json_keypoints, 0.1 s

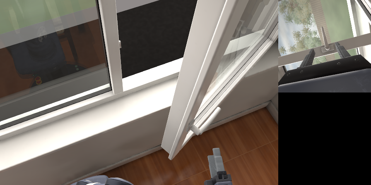R -39 -451 1422, 95 -31 -2, -3 -1 -100, 70. Camera -180 -123 2365, 42 -18 -89, -38 -92 1
{"arm": {"points": [-153.2, -414.2, 1424.8, -38.0, -450.7, 1467.3, -40.3, -451.8, 1377.3]}}

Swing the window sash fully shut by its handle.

{"arm": {"points": [-151.0, -422.2, 1426.1, -36.4, -458.5, 1470.6, -37.2, -459.9, 1380.6]}}
